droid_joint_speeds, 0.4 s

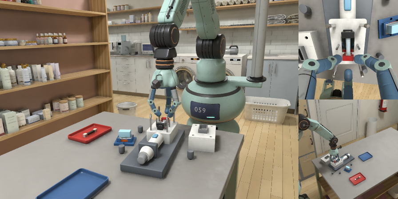R joints 4 23 110 1 39 108, 442 -31 901, 0 0 -100, -37 -93 0, 29, tips 0 -23 146, 19 11 147, -19 11 147. Torso joints 256. Base. Camera 1120 284 1145, -84 -47 -26, -48 88 -3

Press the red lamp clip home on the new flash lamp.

[0.00, 0.00, 0.00, 0.00, 0.00, 0.00, 0.90, 0.000, 0.014, 0.000, -0.016, -0.009, -0.001, 0.015, -0.009, -0.001, 0.000, 0.000, 0.000, 0.000]
